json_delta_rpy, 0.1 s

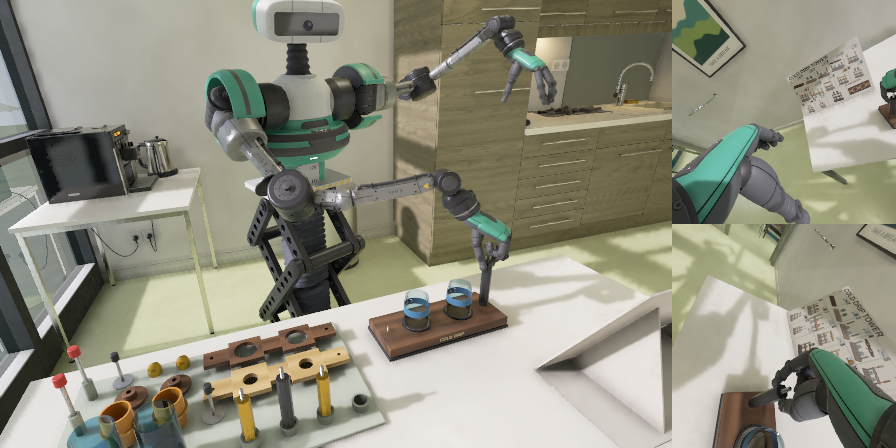R 559 122 885, 1 -1 -100, 77 64 0, 0, tips 5 36 124, 28 57 126, 6 45 69, -10 42 62, -22 40 56. L 410 489 1205, 0 0 -100, -100 1 0, 96, tips 15 12 123, 21 -106 124, 4 -106 125, -13 -107 122, -28 -104 102. Base. Camera 952 -597 1309, -74 55 -38, 62 79 -5

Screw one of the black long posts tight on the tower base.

{"right": {"thumb": {"thumb_x": 0.5, "thumb_y": 1.1, "thumb_z": -0.7}, "index": {"index_x": -1.2, "index_y": -0.1, "index_z": -0.8}}}
